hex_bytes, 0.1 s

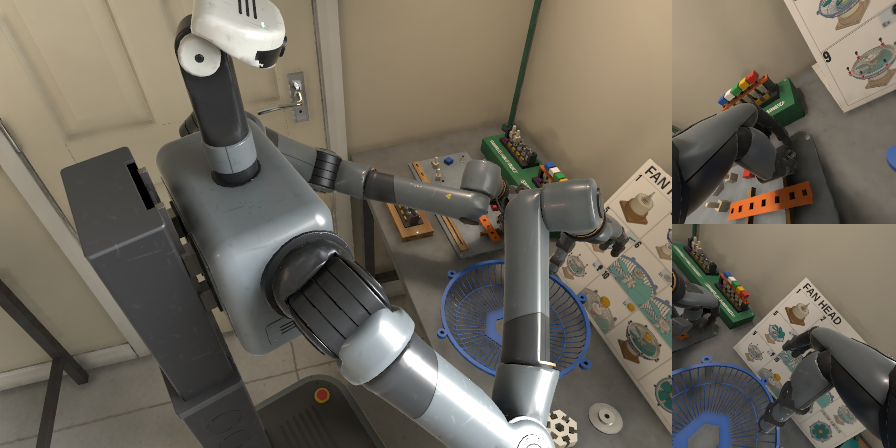R 390 704 575, 0 100 0, 86 0 51, 96, tips 17 -13 122, 29 106 123, 6 107 125, -18 107 121. L 368 878 812, 5 100 1, -90 5 -43, 8, tips 17 -29 124, 25 -64 125, 6 -44 74, -13 -40 67. Base. Camera 897, -5 72 69, 100 7 0

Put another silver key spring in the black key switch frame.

800800800800800800000800800800800800800800800800800800800800800800800800800EAC8007ED7F980180D7FA800800800800800800800800800
